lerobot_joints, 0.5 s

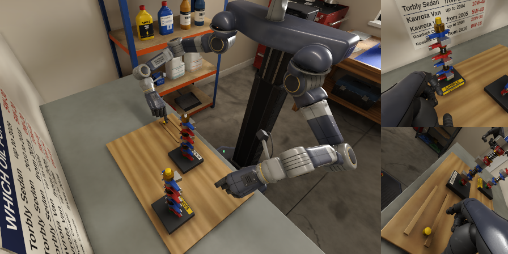R joints 70 68 -91 86 104 -78 -78, 426 -258 77, 0 0 -100, 0 100 0, 70, tips 15 -12 123, 15 103 125, 6 44 75, -10 40 66, -22 39 59. L joints 77 54 -67 101 79 -77 10, 470 261 187, -8 -46 -88, -98 18 0, 23, tips 16 -20 106, 17 -73 107, 6 -44 74, -10 -41 66, -21 -39 60. Torso joints 586. Base. Camera 792 462 808, -43 -55 -72, -79 61 1
{"right_j1.pos": 69.6, "right_j2.pos": 67.7, "right_j3.pos": -91.4, "right_j4.pos": 85.8, "right_j5.pos": 103.9, "right_j6.pos": -77.6, "right_j7.pos": -77.9, "right_grip.pos": 73, "right_thumb_x.pos": 14.7, "right_thumb_y.pos": -11.9, "right_thumb_z.pos": 123.0, "right_index_x.pos": 15.1, "right_index_y.pos": 102.8, "right_index_z.pos": 124.6, "right_middle_x.pos": 5.9, "right_middle_y.pos": 43.9, "right_middle_z.pos": 74.6, "right_ring_x.pos": -9.8, "right_ring_y.pos": 39.9, "right_ring_z.pos": 65.7, "right_little_x.pos": -21.8, "right_little_y.pos": 39.1, "right_little_z.pos": 59.2, "left_j1.pos": 77.0, "left_j2.pos": 54.1, "left_j3.pos": -66.6, "left_j4.pos": 101.3, "left_j5.pos": 79.4, "left_j6.pos": -76.6, "left_j7.pos": 10.2, "left_grip.pos": 24, "left_thumb_x.pos": 16.4, "left_thumb_y.pos": -20.4, "left_thumb_z.pos": 106.3, "left_index_x.pos": 16.7, "left_index_y.pos": -73.3, "left_index_z.pos": 107.3, "left_middle_x.pos": 6.1, "left_middle_y.pos": -43.6, "left_middle_z.pos": 74.2, "left_ring_x.pos": -9.7, "left_ring_y.pos": -40.5, "left_ring_z.pos": 66.1, "left_little_x.pos": -21.1, "left_little_y.pos": -38.7, "left_little_z.pos": 59.8, "t1.pos": 586.2, "forward.pos": 0.0, "left.pos": 0.0, "turn_left.pos": 0.0}

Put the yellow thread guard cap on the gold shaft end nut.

{"right_j1.pos": 69.8, "right_j2.pos": 67.2, "right_j3.pos": -91.8, "right_j4.pos": 86.0, "right_j5.pos": 103.6, "right_j6.pos": -77.3, "right_j7.pos": -78.0, "right_grip.pos": 46, "right_thumb_x.pos": 14.8, "right_thumb_y.pos": 8.5, "right_thumb_z.pos": 124.4, "right_index_x.pos": 15.1, "right_index_y.pos": 86.4, "right_index_z.pos": 125.3, "right_middle_x.pos": 5.9, "right_middle_y.pos": 44.0, "right_middle_z.pos": 73.9, "right_ring_x.pos": -9.9, "right_ring_y.pos": 39.9, "right_ring_z.pos": 65.2, "right_little_x.pos": -21.6, "right_little_y.pos": 39.1, "right_little_z.pos": 59.2, "left_j1.pos": 77.0, "left_j2.pos": 54.1, "left_j3.pos": -66.6, "left_j4.pos": 101.3, "left_j5.pos": 79.4, "left_j6.pos": -76.6, "left_j7.pos": 10.3, "left_grip.pos": 24, "left_thumb_x.pos": 16.6, "left_thumb_y.pos": -20.2, "left_thumb_z.pos": 106.9, "left_index_x.pos": 16.7, "left_index_y.pos": -73.4, "left_index_z.pos": 107.3, "left_middle_x.pos": 6.1, "left_middle_y.pos": -43.4, "left_middle_z.pos": 73.8, "left_ring_x.pos": -9.8, "left_ring_y.pos": -40.6, "left_ring_z.pos": 66.1, "left_little_x.pos": -20.9, "left_little_y.pos": -38.6, "left_little_z.pos": 59.8, "t1.pos": 586.1, "forward.pos": -0.1, "left.pos": 0.1, "turn_left.pos": 0.0}
